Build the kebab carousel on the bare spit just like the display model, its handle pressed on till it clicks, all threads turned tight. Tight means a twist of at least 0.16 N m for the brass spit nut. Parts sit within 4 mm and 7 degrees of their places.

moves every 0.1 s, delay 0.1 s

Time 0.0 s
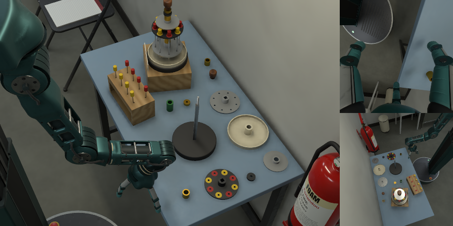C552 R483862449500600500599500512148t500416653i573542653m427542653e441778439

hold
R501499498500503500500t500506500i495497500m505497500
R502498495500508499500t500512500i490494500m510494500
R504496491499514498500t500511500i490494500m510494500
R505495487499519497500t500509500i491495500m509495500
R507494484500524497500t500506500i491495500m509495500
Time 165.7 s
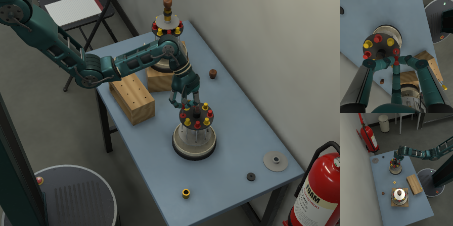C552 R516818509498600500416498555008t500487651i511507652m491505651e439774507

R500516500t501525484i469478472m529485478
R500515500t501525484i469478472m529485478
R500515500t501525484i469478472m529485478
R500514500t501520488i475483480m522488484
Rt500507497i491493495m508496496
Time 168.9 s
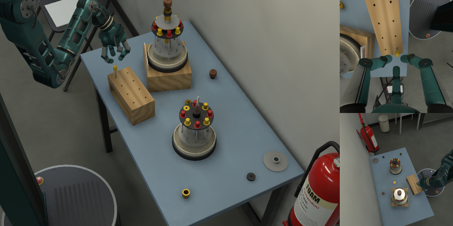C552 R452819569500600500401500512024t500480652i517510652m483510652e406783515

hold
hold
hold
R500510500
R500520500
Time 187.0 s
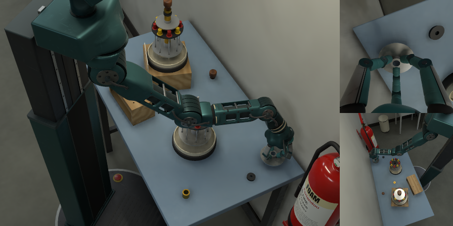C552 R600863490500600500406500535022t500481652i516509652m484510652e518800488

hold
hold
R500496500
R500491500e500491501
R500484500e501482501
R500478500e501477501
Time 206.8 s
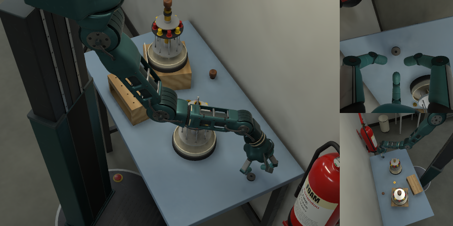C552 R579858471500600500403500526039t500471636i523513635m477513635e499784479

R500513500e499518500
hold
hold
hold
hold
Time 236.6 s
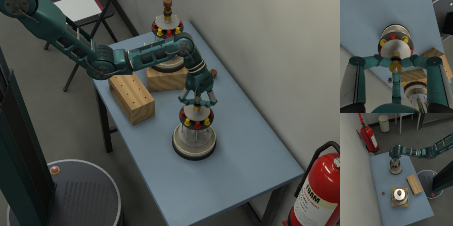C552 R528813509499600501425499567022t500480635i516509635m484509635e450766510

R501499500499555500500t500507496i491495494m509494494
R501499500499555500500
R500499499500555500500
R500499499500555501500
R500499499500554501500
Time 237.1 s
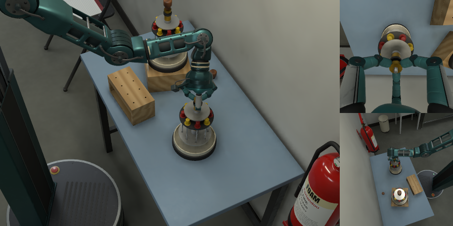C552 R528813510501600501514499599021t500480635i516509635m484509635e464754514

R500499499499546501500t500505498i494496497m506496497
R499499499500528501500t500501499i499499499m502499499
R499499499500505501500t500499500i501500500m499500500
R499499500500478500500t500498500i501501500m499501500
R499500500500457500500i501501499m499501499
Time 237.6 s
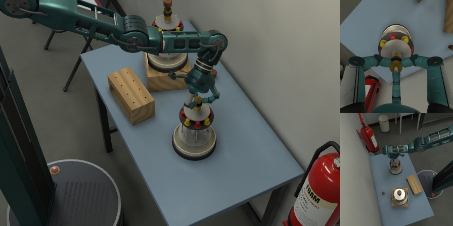C552 R529813509500600500552500585025t500478636i518510636m483510636e474742514

R499500500500447500500t500498499i501501499m498501499
R500500500500445500500t500498499m498501499
R500500500500445500500m498501500
R500500499500445499500t500499500i501501500
R499500499500446499500t500500501i502501501
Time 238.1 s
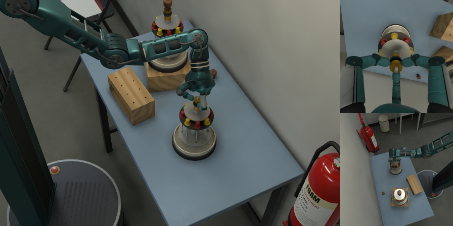C552 R529813510499600501468499595029t500476635i519511635m481511635e460758514

R499500499500446499500t500503502i499499502m501499502
R499500500500445499500t500505502i497498502m503498502
R500500499500450499500t500505501m503498501
R500500499500469499500t500500499i500500499m501500500
R500500500500494500500t500503497i496498496m504498496
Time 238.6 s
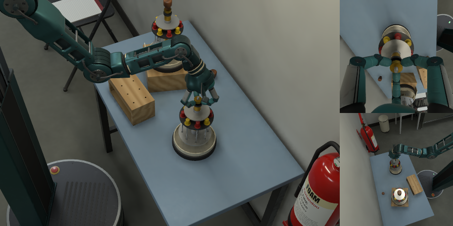C552 R528813509500600500404500529025t500479637i518510637m482510637e447768507

R499501501500523501500t500506495i492495493m509495493
R500500501500544500500t500504498i495497497m506497496
R500499501500553500500t500504498i495497498m506497497
R500499501500555500500t500505497i494496497m506496496
R500500500499555500500t500506497i492496496m508495495
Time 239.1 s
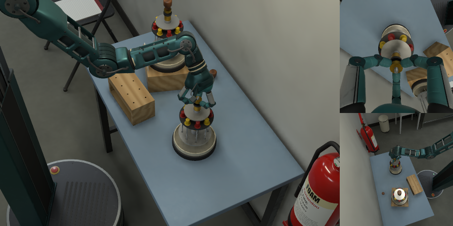C552 R528813509500600501437499578023t500480635i517510635m483510635e452765511

R500500501499555500500t500507496i491495494m509495494
R500499501499555501500
R500499500500554501500
R501499500500552501500
R501499500500549501500t500505497i493496496m508495495
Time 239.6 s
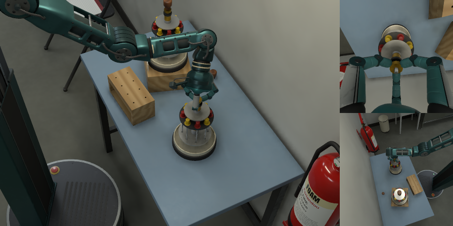C552 R528813509500600501529499596022t500480635i516509634m483510635e467751514

R500499500500533500500t500502499i497498499m503498499
Rt500499500i500500501m500500501
R500499500500485501500i501500500m499501500
R500499500500462501500t500498500i501501500m498501500
R500500501500450500500t500498500i502501499m498501499
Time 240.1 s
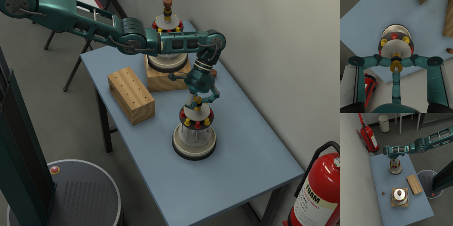C552 R529813509500600500549500587025t500479635i517510636m482510636e474742514

R499500500500446500500t500498500
R499500500499445500500m499501500
R499500499499445500500
R499501499500446499500
R499501499500446499500t500502501i500500502m500500501
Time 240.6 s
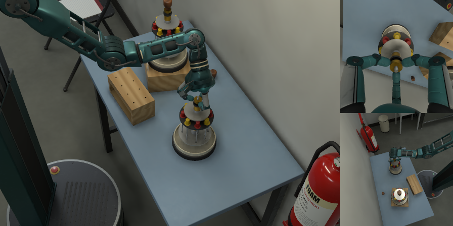C552 R529813509499600500455500589029t500476635i519511635m481511636e458760513

R499500500500445500500t500505501i498499502m503498501
R500500499500447500500i497498502
R500500499500464499500t500501500i499500500m501500500
Rt500502497i495497496m504498496
R499501500500514500500t500505496i491495493m509495493
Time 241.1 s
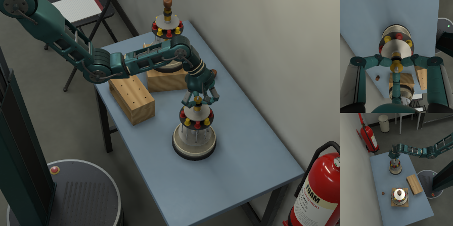C552 R528813509500600500404500529025t500480637i518511637m482510637e447768508

R500501500500538501500t500508495i489494492m511494492
R500500500500551500500i491495494m510494494
R500499500500554500500t500508496i490495494m510494494
R500499500500555500500
R500499500500555500500
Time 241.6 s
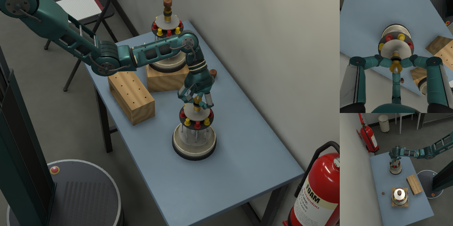C552 R528813509500600501448499586021t500481635i516509635m484509635e453764512

R500499500500554500500
R500499500500554501500
R500499500500553501500
R500499500500550500500i491495495
R499499499500537500500t500504498i496497497m505497497
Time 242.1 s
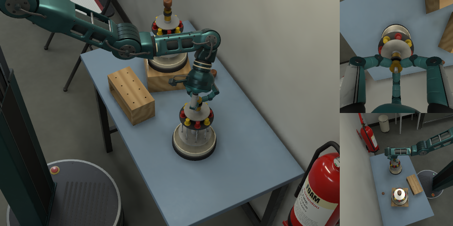C552 R529813509500600500542500591021t500481635i516509635m484509635e470748514

R499499499500519500500t500499500i499500500m500500501
R499499500500506501500i501500500m499500500
Rt500498500i501501500m499501500
R499500500500500500500t500498499i502501499m499501499
Rt500497499i502501499m498501499
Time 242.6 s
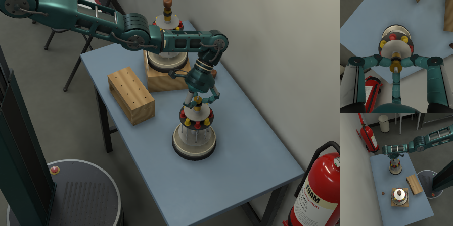C552 R528813509500600500564500577026t500478636i518510636m481511636e477737514

Rt500498500
hold
R501500500500488500500
R501500500500468500500
R500500500500454500500i501501501
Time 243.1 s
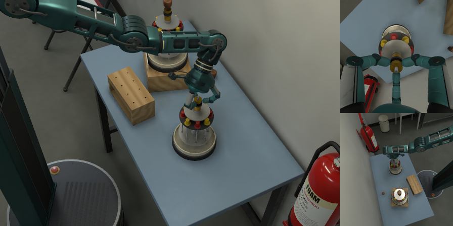C552 R529813509500600500554500584030t500476636i519511635m480512635e476740514

R499500500500448499500t500499501i502501501m499500501
R499500500500446499500
R499500500500445500500
R499500499500445500500
R499501499500445500500i501500501
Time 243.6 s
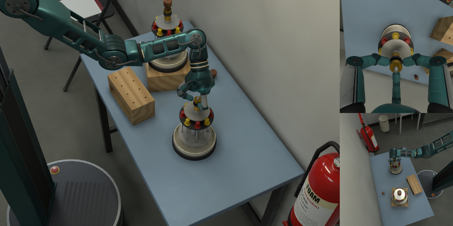C552 R529813510500600501463499593032t500475636i521512636m479512636e459759513

R499501499500445499500t500506500i497498501m504498500
R500500500500445499500
R500499499500456499500i496498500m504498500
R500500499500477499500t500499499i499499499m500500499
R500501500500503500500t500502497i495497496m504498497
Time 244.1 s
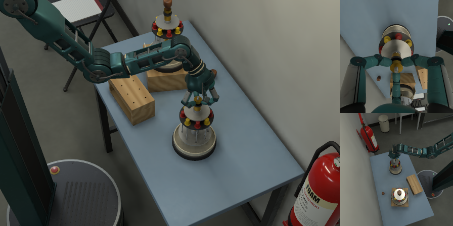C552 R529813509500600500404500530025t500480637i518511637m482510637e448768508

R499501501500530501500t500506496i492495494m509495494
R500500501500547500500t500504498i495497497m506496497
R500500501500553500500t500504498m506496496
R500499501500555500500t500504498i494497497m507496496
R501499501500556500500t500505497i493496496m508495495
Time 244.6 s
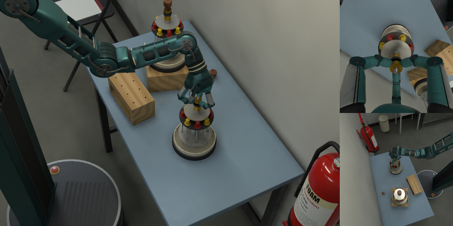C552 R528813509500600501441499581022t500480635i517510635m483510635e452764511

R501500501499555501500t500506496i492495495m509494494
R501499500499555501500m510494493
R501499500499554501500i491495495m509494494
R501499500500552501500m509494494
R501499500500545500500t500504498i494497497m506496496
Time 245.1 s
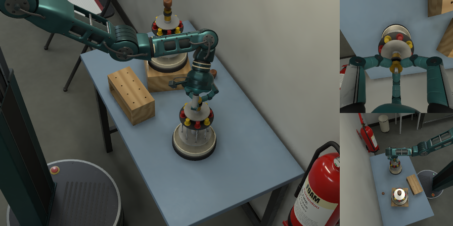C552 R528813509500600500534500594021t500481635i516509635m484509635e468750514

R500499500500528500500t500501499i499499499m502499499
R500499500500506501500t500499500i501500500m499500500
R501499500500479501500t500499500i501501500m499501500
R500499500500459500500t500498500i502501500m498501500
R499500500500449500500t500498500m498501500
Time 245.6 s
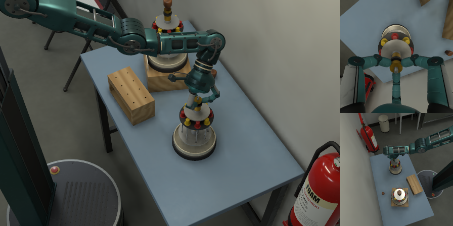C552 R529813509500600501545499589025t500478635i518510635m482510635e474742514

R499500500499447500500t500498499i502501499m498501500
R499500500499446500500t500499500i502501500
R499500500500446500500
R499501499500445500500t500499501m499501501
R499501499500445499500t500503501i499499501m501499501
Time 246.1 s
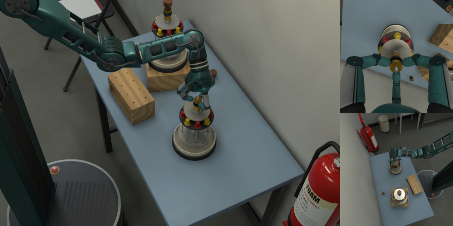C552 R528813510499600500452499588030t500477635i520512635m480511635e457760513

R499500499500445499500t500505501i497498501m503498501
R500500499500449499500
R500500500500468499500t500499500i496498500m504498500
R500500500500491500500t500501498i498499498m502499498
R499501500500520501500t500504497i494496496m507496495
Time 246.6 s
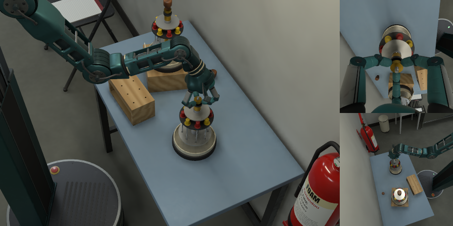C552 R529813509500600500404500528025t500479637i518510637m482510637e447768507

R499501500500542501500t500509495i490494492m511494492
R500500500500553500500
R500500500500555500500t500509496i490494494m511494493
R499499500500554500500t500508496
R499499500500554500500
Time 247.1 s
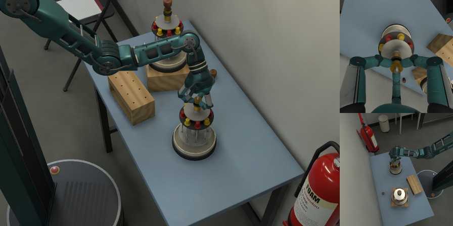C552 R529813509500600501452499588021t500481635i517510635m484509635e454763512

R500500500500554500500
R500500500500554501500
R500500500500552501500
R500500501500549500500t500507497i491495495m509495495
R499499500500534500500t500503499i496498498m504498498
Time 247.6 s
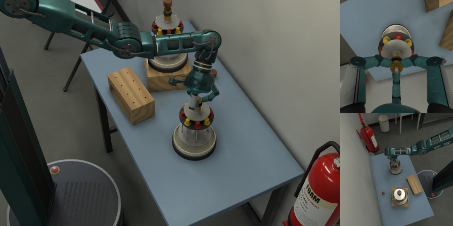C552 R529813509500600500544500590021t500481635i516510635m484509635e471747514

R499499500500515500500t500499500i499500500m500500501
R500500501500489500500i501500500m499500500
R500500501500466500500t500498499i501501499m499501499
R499500501500452500500t500498499i502501499m498501499
R499500500500447500500t500497499i503501499m498501499
